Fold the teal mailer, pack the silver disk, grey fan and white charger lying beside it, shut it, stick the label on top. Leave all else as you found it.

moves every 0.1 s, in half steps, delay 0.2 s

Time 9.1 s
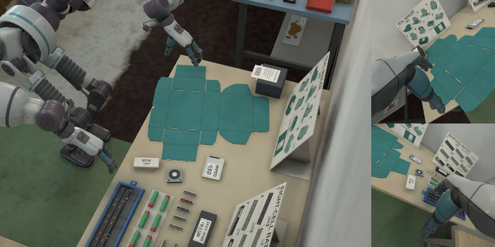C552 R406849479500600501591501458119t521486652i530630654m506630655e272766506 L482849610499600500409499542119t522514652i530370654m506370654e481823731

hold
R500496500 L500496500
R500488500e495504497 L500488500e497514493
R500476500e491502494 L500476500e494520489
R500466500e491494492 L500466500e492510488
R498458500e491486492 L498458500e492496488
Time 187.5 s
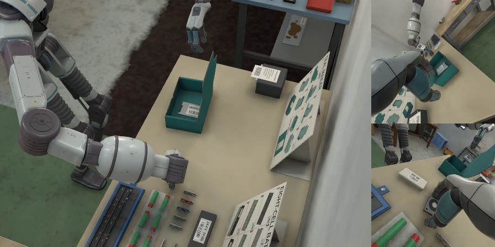C552 R474878479500600500500500600074t522510653i530605654m506605654e378777457 L502835615521595477537514592056t521481654i529404655m506404655e450811744

hold
Rt500502500i500498500m500499500
R500506498t500505500i500494500m500495500
R500508498
Rt499505500m500495500
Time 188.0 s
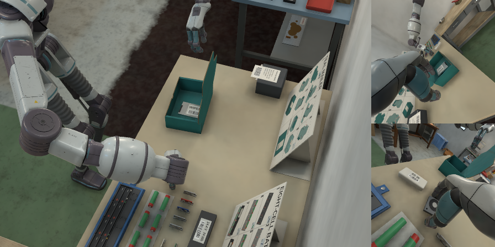C552 R474878480500600501499499600074t522511653i530605654m506605654e379777457 L502835615520595477537514592056t521481654i529404655m506404655e450811744

R498510498t500505500i500494500m500496500
Rt500505500m500495500
Rt500505500
Rt500505500m500496500
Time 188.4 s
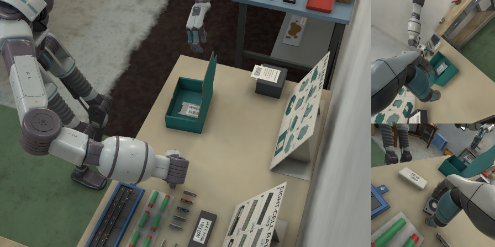C552 R474878480500600500499500600066t521514653i530602654m506599654e379778457 L502835616520595477537514592056t521481654i529404655m506404655e450811744

Rt500505500i500495500m500496500
Rt500505500m500496500
Rt500505500m500496500
Rt500501500i500495500m500501500
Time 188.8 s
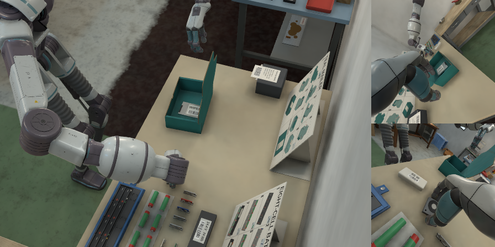C552 R474878480500600500499500600061t521516653i530601654m506593654e379778457 L502835615520595477537514592056t521481654i529404655m506404655e450811744

hold
Ri500495500
Rt500508500i500496500m500497500
Rt501522497i500487499m500492499
R498508498t503536493i500478497m500488497
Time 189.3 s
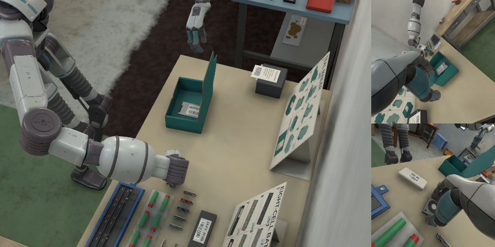C552 R474878480500600501499499600060t521516653i530600654m506593654e379778457 L502835615520595477537514592056t521481654i529404655m506404655e450811744

R498502498t503536491i500478496m500486496
R498494498t503538490i500478495m500482495
R500486498
R500480500t502537490
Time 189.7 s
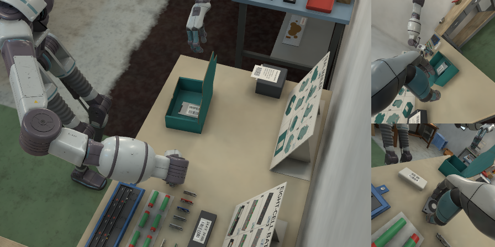C552 R474878480500600500499500600052t522521653i530594654m506593654e379778457 L502835615520595477537514592056t521481654i529404655m506404655e450811744

R500474502e497482497
R500468502e493478496
R502464500e491480496
R498470500
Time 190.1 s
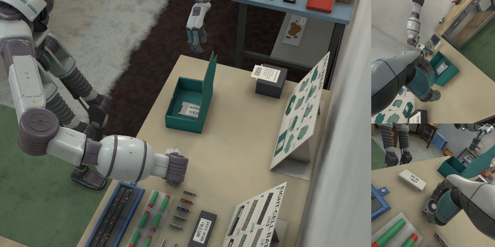C552 R474874479500600500499500600051t522521653i530593654m505592654e377775456 L502835615520595477537514592056t521481654i529404655m506404655e450811744

R498480500
hold
hold
hold
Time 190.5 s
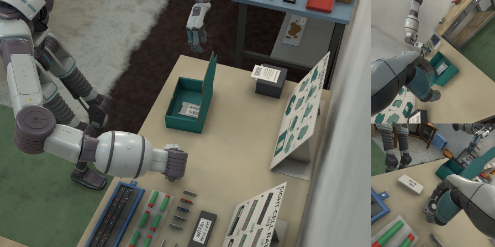C552 R474867480500600500499500600051t522521653i530593654m505592654e376772455 L502835615520595477537514592056t521481654i529404655m506404655e450811744

R502472529500506500500
R504442560500514500500
R502430576500516500500e480464490
R501436580500516500500e485466493
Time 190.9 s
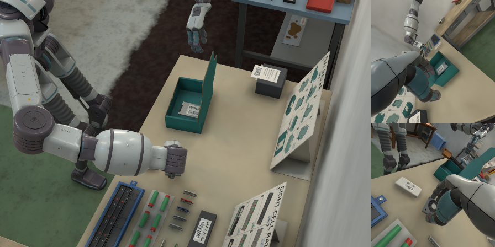C552 R475864483500600500502500600051t522521653i530593654m505592654e375772455 L503835615520595477537514592056t521481654i529404655m506404655e450811744

R506446585502514500500e493474496
R512454588502514498500e502478500
R513472593502516500500t501538490m501483495e512486502
R518478596502516500500e521488507
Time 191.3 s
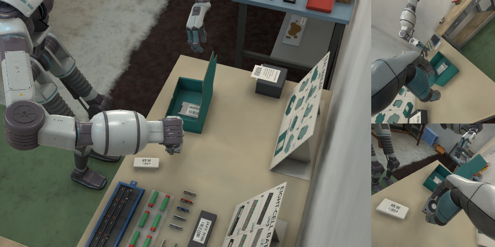C552 R476850501500600499514501599051t522521653i530593654m505592654e372764453 L502835615521595477537514592056t521481654i529404655m506404655e450811744

R520490598502514500500e530492511
R524494599500514498500e532490511
R522502599500516498500e540492515
R522502599502514498500e545492518
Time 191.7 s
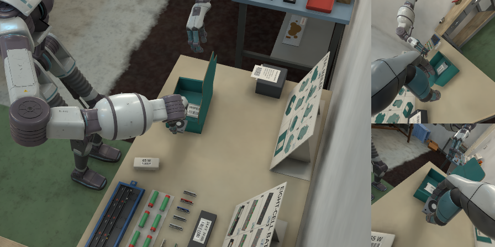C552 R480846522499600499525501597051t521521653i530593654m506592654e376761455 L502835615521595477537514592056t521481654i529404655m506404655e450811744

R524498599502508498500e554488524
R522504599e560494527
R523514595e563500532
R524528589e564506534
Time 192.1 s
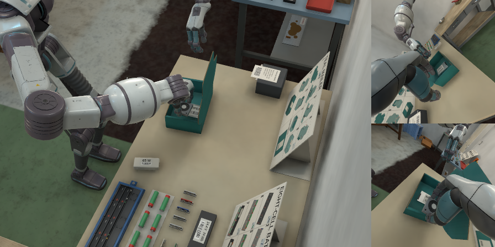C552 R484847543499600500533501594051t521521653i530593654m506592654e387759459 L502835615520595477537514592056t521481654i529404655m506404655e450811744

R521552574e560520535
R515578552e549536531
R513592525e532546523
R509594508e519552516
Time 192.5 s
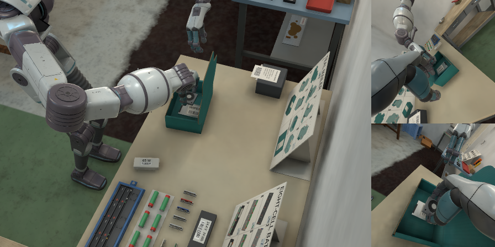C552 R489855561499600500533501594051t521521653i530593654m506592654e401760467 L502835615520595477536514592056t521481654i529404655m506404655e450811744

R504568499
R500536498
R498518498
R498516500
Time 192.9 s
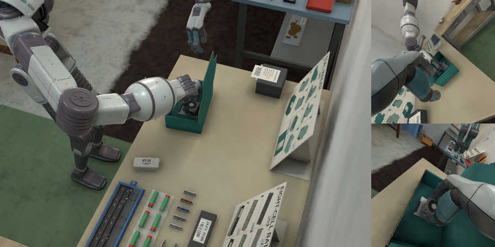C552 R491871563499600500533500594051t521521653i530593654m506592654e407770471 L503835615520595477537514592056t521481654i529404655m506404655e450811744

R500512500
hold
hold
hold
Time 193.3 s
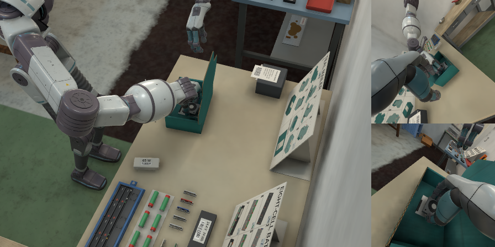C552 R490874563500600500533500594051t521521653i530593654m506592654e407772471 L502835615520595477537514592056t521481654i529404655m506404655e450811744

R498504500
R500508500
hold
R500502500
hold
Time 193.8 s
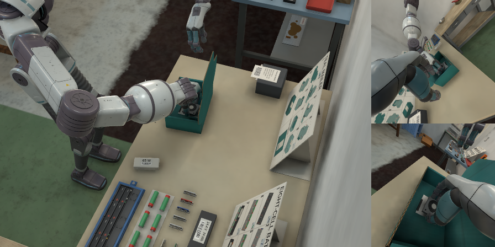C552 R490874563500600500533500594051t521521653i530593654m506592654e407772471 L502835615520595477537514592056t521481654i529404655m506404655e450811744

hold
Rt500529494i499485498m501487497
Rt500510499i500495500m500495499
Rt500499500i501500500m499500500
Ri500501500m500501500
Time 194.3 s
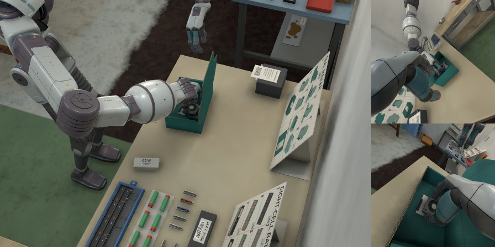C552 R490874563500600500533500594052t521521653i530594654m506592655e407772471 L502835615520595477537514592056t521481654i529404655m506404655e450811744

hold
Rt500500499i500501500m500501500
Rt500498500i500503500m500503500
Rt500494500i500507500m500507500
Rt500495500
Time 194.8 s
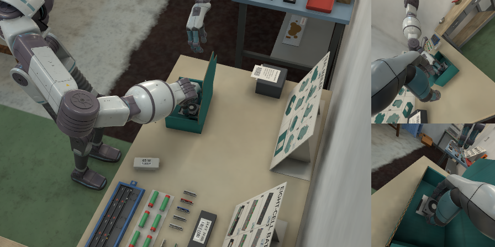C552 R490875563500600500533500594057t521518653i530596654m506594655e407773471 L502835615520595477537514592056t521481654i529404655m506404655e450811744

Rt500499500i500503500m500503500
Ri500499500
Rt500502500i500498500
hold
Rt500501500
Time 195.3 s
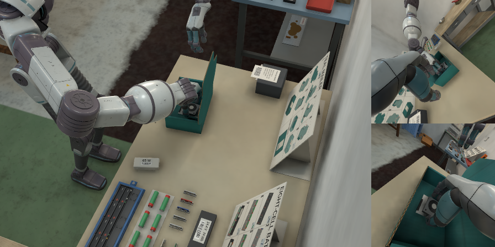C552 R490875563500600500533500594065t521515653i530601654m506600655e407773471 L502835615520595477537514592056t521481654i529404655m506404655e450811744

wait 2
R500498500
R500488500
R500472500
R497438497e488460487
R491408494e481442482
R485394483e469440475
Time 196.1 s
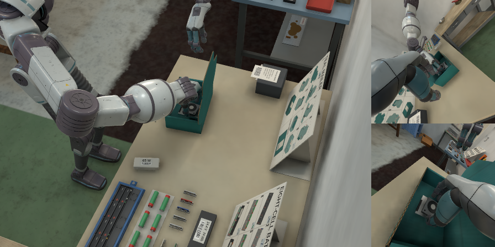C552 R490872563500600500533500594064t521516653i530600654m506600655e406771471 L502835615520595477537514592056t521481654i529404655m506404655e450811744

R474404468e453452470
R463428443500498500500e438470464
R454456421500494500500e423488459
R449490405502490502500e420508461
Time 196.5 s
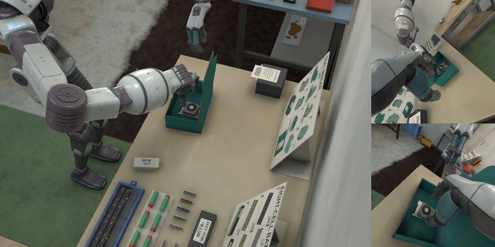C552 R487852559500600500533500594064t521516653i530600654m506600655e399760465 L502835615520595477537514592056t521481654i529404655m506404655e450811744

R447506401502488502500e420516465
R447514401500488502500e423516469
R447514403500488502500e426512474
R447516403500488502500e427512476
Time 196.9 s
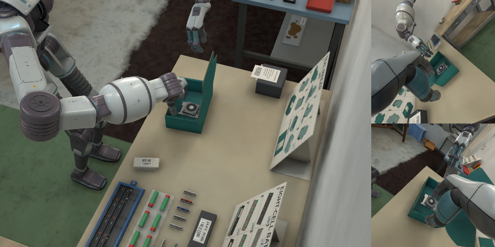C552 R477847540501600500527499596064t521516653i530600654m506600655e382759457 L502835615520595477537514592056t521481654i529404655m506404655e450811744

R447514403500490502500e430510481
R447516403499490504500e434510484
R447512401498488502500e437504487
R446518400498488502500e441506489
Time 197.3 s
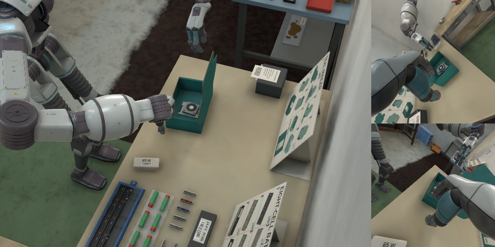C552 R465850520501600501519499598064t521516653i530600654m506600655e365762452 L502835615520595477537514592056t521481654i529404655m506404655e450811744

R447514401498488502500e444504492
R447514401500488502500e452504494
R450516410499490504500e460504496
R469510442500494502500
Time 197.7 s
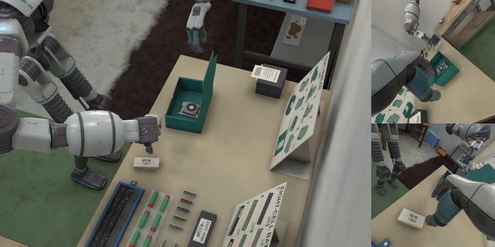C552 R454852499501600500510500599064t521516653i530600654m506600655e352763449 L502835615521595477537514592056t521481654i529404655m506404655e450811744

R490502478
hold
hold
hold
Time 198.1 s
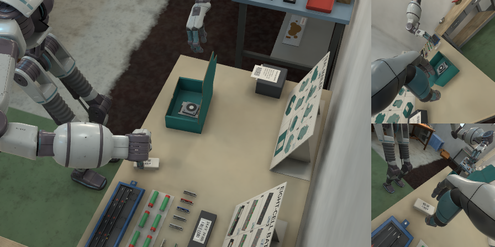C552 R447854486501600501505499600064t521516653i530600654m506600655e345764449 L502835615521595477537514592056t521481654i529404655m506404655e450811744

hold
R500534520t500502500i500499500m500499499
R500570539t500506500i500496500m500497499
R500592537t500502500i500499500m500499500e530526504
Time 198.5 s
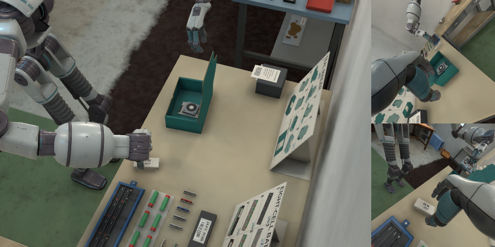C552 R447854487500600500505500600064t521516653i530600654m506600655e346764449 L502835615520595477537514592056t521481654i529404655m506404655e450811744

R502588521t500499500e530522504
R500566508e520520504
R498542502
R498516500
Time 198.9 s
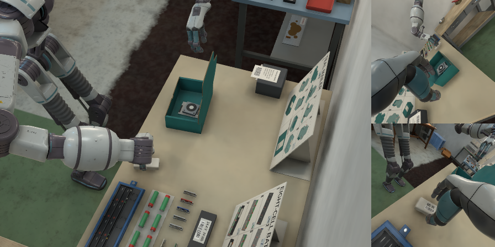C552 R448871493500600500505500600059t521519653i530598654m506599654e352768449 L503835615521595477536514592056t521481654i529404655m506404655e450811744

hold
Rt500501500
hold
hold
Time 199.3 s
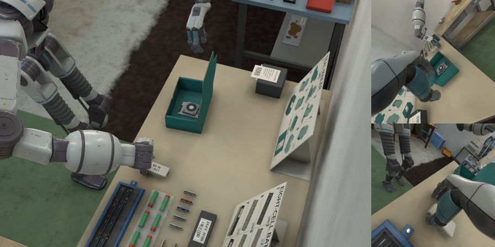C552 R447876493500600500505500600062t521516653i530599654m506599655e353771450 L502835615520595477537514592056t521481654i529404655m506404655e450811744

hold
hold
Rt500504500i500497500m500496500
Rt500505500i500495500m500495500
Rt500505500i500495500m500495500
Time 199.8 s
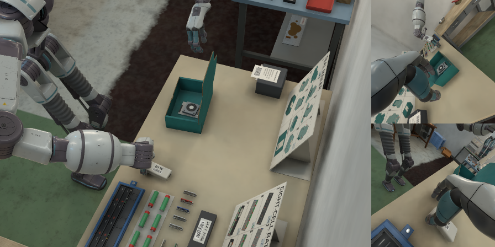C552 R447876494500600500506500600061t521517653i530598654m506599655e353771450 L502835615520595477537514592056t521481654i529404655m506404655e450811744

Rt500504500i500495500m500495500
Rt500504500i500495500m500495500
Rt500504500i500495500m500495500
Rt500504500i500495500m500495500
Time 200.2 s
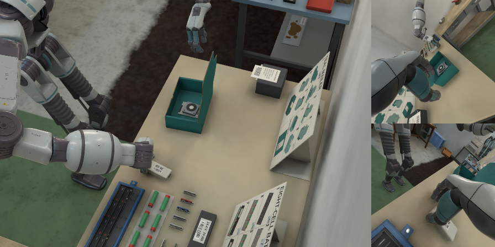C552 R447876494500600500506500600050t521522653i530592654m506592655e353771450 L502835615520595477537514592056t521481654i529404655m506404655e450811744

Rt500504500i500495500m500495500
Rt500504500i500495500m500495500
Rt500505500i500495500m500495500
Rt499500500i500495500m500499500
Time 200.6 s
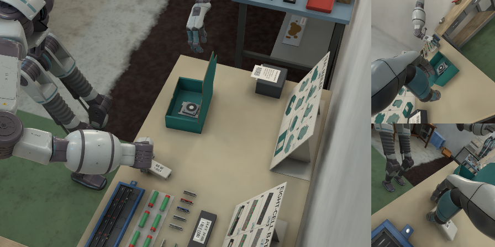C552 R447876494500600500506500600039t522526653i530586654m506586655e353771450 L502835615520595477537514592056t521481654i529404655m506404655e450811744

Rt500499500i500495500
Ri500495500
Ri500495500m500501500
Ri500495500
